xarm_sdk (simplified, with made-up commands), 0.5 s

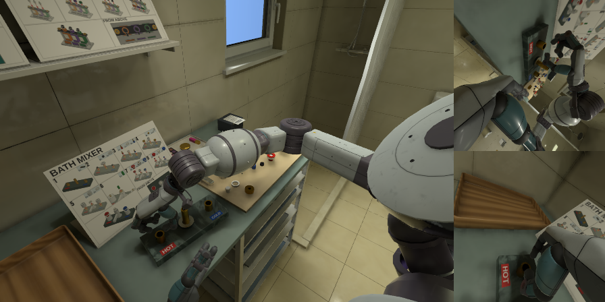R 724 187 879, 0 0 -100, 66 75 0, 16, tips 25 33 133, 26 84 135, 8 54 93. L 503 179 972, 7 -85 52, -45 44 78, 119, tips 21 14 152, 30 -130 154, 6 -130 154. Base. Camera 236 388 1504, 56 -61 -56, -75 -67 -1
right.set_servo_cartesian([723.8, 186.7, 878.8, -179.9, -0.1, 138.9])
right.set_gripper_position(111)
right.move_thumb(24.5, 32.9, 133.3)
right.move_index(25.6, 83.6, 135.1)
right.move_middle(8.5, 54.2, 92.5)
left.set_servo_cartesian([503.2, 178.5, 972.3, 56.1, -20.2, 17.9])
left.set_gripper_position(850)
left.move_thumb(21.4, 13.6, 151.9)
left.move_index(29.9, -129.6, 153.6)
left.move_middle(5.8, -130.1, 154.5)
base.move(0.0, 0.0, 0.0)

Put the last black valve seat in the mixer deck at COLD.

right.set_servo_cartesian([719.7, 108.8, 931.7, -179.6, -0.1, 136.0])
right.set_gripper_position(109)
right.move_thumb(23.8, 33.3, 133.2)
right.move_index(25.5, 83.4, 135.0)
right.move_middle(8.5, 54.3, 92.2)
left.set_servo_cartesian([503.0, 178.3, 972.1, 56.1, -20.3, 17.9])
left.move_thumb(21.4, 13.5, 151.9)
base.move(0.0, -0.2, 0.0)
